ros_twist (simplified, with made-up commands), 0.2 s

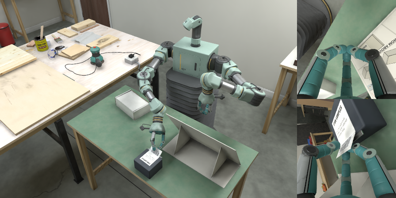R 742 143 90, 73 40 -56, -64 9 -77, 9, tips 0 -23 146, 7 3 147, -6 2 147. L 390 270 170, 0 0 -100, 50 87 0, 0, tips 0 8 146, 7 -3 147, -6 -3 147. Base. Camera 1552 721 1236, -63 -47 -62, -57 82 -4

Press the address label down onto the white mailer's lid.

right_twist: {linear: {x: -0.001, y: 0.002, z: 0.003}, angular: {x: 0.00, y: 0.00, z: 0.00}}
right_gripper: {position: 0.000}
right_thumb: {thumb_x: 0.000, thumb_y: 0.017, thumb_z: -0.002}
right_index: {index_x: 0.000, index_y: 0.000, index_z: 0.000}
right_middle: {middle_x: 0.000, middle_y: 0.000, middle_z: 0.000}
left_twist: {linear: {x: 0.000, y: 0.000, z: 0.000}, angular: {x: 0.00, y: 0.00, z: 0.00}}
left_gripper: {position: 0.000}
left_thumb: {thumb_x: 0.000, thumb_y: 0.000, thumb_z: 0.000}
left_index: {index_x: 0.000, index_y: 0.000, index_z: 0.000}
left_middle: {middle_x: 0.000, middle_y: 0.000, middle_z: 0.000}
cmd_vel: {linear: {x: 0.000, y: 0.000}, angular: {z: 0.00}}
